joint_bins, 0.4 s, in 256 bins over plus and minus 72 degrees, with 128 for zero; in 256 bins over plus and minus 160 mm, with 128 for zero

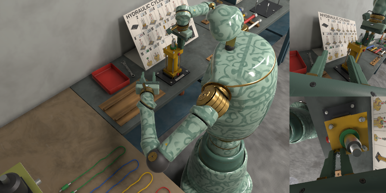R joints 82 61 -60 132 -136 136 131, 367 -255 212, 0 0 -100, 92 -39 0, 12. L joints 49 57 -60 128 -74 10 -49, 434 53 235, 35 -94 -3, -94 -35 0, 44. Torso joints 309. Base. Camera -28 1064 1271, 30 -61 -73, -92 -40 -4

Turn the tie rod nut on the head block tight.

125 127 132 128 125 132 150 63 128 128 129 128 128 128 127 102 128 128 128 128
